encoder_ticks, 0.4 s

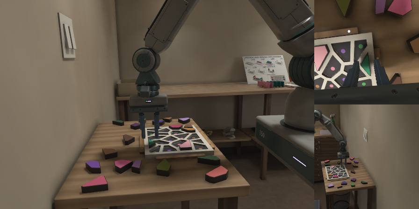R joints 0 33 -7 113 7 35 -105, 523 -51 57, 0 0 -100, 100 4 0, 29. Torso joints 494. Base. Camera 494 641 288, 1 -98 -20, -100 0 -3
2053,2419,1964,3329,2127,2452,857,29,494,0,0,2048

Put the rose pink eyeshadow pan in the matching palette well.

1895,2470,1920,3208,2167,2528,1167,29,494,0,0,2048
